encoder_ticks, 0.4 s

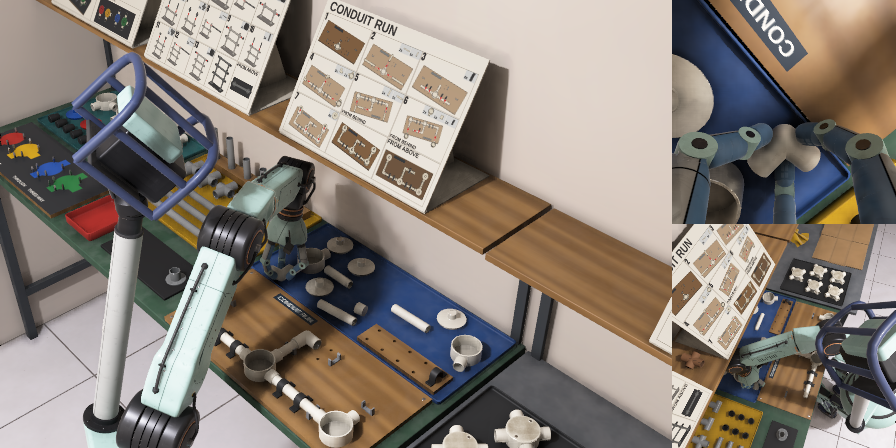R joints -50 25 73 -6 83 -81, 353 396 26, -18 -8 -98, -68 73 6, 24, tips 0 -20 145, 17 10 145, -18 11 146. Torso joints 17. Base. Camera -88 -1115 1294, 29 76 -58, 93 -36 0
1477,2337,2882,1982,2989,1122,24,0,-20,145,17,10,145,-18,11,146,17,0,0,2048

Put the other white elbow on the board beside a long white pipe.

1437,2231,3005,1936,2883,1261,9,0,8,127,-17,-9,118,17,-10,117,17,0,0,2048
